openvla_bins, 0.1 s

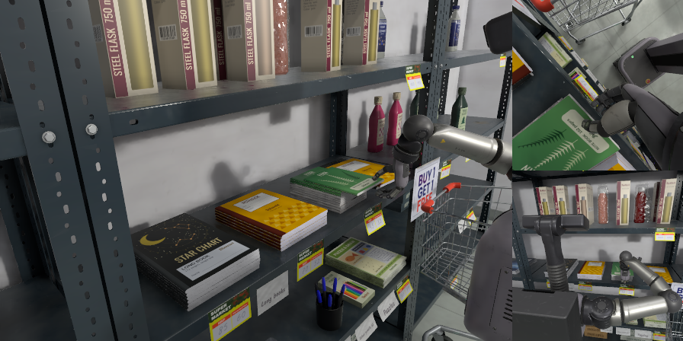R 351 40 1020, -57 34 75, 41 91 -9, 27, tips 13 20 104, 17 59 105, 3 59 105, -11 60 102. Base. Camera 459, -5 -95 -32

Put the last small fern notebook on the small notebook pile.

119 123 122 114 112 104 86 128 128 128 128 128 128 128 128 128 128 128 128 128 128 128
